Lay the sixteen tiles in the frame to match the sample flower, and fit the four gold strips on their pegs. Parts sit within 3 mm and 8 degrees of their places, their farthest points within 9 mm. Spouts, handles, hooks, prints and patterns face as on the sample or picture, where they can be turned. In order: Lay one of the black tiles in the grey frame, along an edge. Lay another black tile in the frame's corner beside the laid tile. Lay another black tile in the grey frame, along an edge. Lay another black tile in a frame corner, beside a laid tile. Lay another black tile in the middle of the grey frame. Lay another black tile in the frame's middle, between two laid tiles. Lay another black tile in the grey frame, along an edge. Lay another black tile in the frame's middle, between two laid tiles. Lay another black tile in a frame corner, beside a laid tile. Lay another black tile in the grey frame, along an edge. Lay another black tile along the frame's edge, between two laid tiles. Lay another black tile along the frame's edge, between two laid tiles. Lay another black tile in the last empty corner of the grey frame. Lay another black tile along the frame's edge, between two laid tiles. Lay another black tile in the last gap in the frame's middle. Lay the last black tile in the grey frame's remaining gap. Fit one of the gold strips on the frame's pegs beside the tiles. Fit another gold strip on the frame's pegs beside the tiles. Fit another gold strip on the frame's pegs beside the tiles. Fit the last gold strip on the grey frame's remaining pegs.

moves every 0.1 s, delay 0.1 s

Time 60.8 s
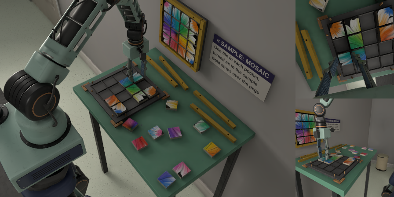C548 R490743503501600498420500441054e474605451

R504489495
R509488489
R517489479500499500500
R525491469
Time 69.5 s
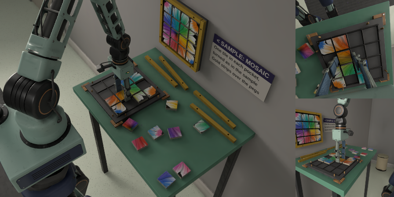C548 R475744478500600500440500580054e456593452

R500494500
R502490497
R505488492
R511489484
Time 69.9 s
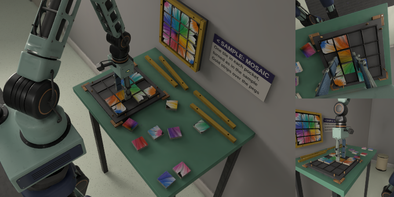C548 R476740476500600500440500580054e455590449

R517491475500501500500
R524493466
R529495459500501500500
R532498455
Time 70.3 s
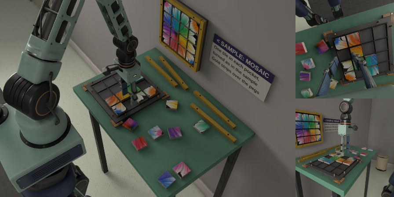C548 R486737462500600501441500581054e463586440

R533500453499501500500
R533500453
R532501454500501499500
R529503458
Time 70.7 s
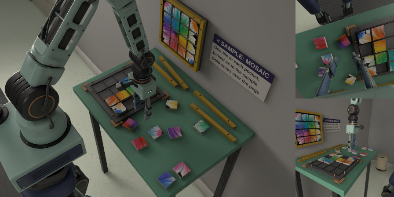C548 R502738439501600501443500582054e474585426

R524505466499501500500
R517508477
R510511486
R505510492
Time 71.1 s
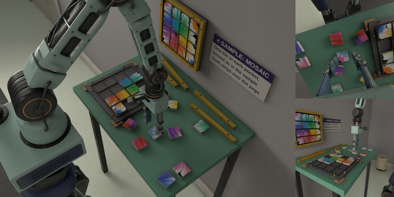C548 R508741430500600500443500582054e482588419

hold
R500501500
hold
hold
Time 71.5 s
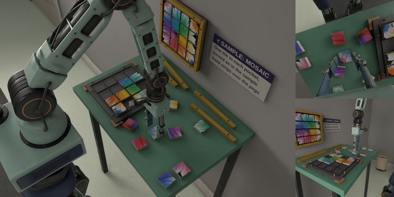C548 R508742430500600500443500582054e483589419

hold
R500507500
R501513501
R501513501
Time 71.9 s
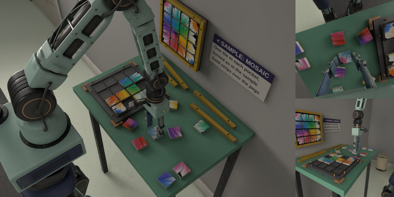C548 R508745430500600500443501582054e485591420

R500509500
hold
R500501500
hold
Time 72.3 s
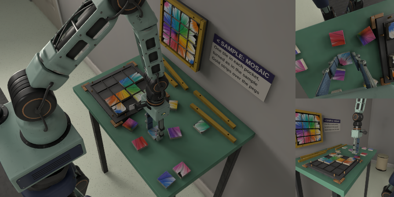C548 R508747430500600500443501582054e486593421

hold
R500500500500500500460
R500500500500500500460
R500500500500500500460
R500500500500500500460
R500500500500500500490
